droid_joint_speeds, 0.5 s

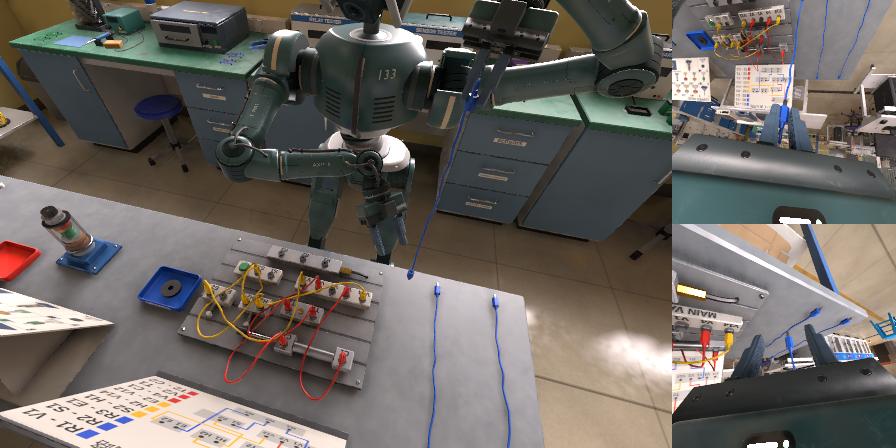R joints 74 4 -96 112 34 -74 70, 361 153 104, 46 45 -76, -70 71 0, 56. L joints 143 65 -85 119 111 -92 41, 362 223 491, 61 -22 -76, 34 94 0, 13. Torso joints 387. Base. Camera 860 141 710, -65 -17 -74, -27 96 1

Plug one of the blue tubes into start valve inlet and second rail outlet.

[-0.01, -0.04, 0.00, -0.11, 0.01, 0.05, -0.04, 0.69, 0.00, 0.00, 0.00, 0.00, 0.00, 0.00, 0.00, 1.00, 0.000, 0.000, 0.000, 0.000]
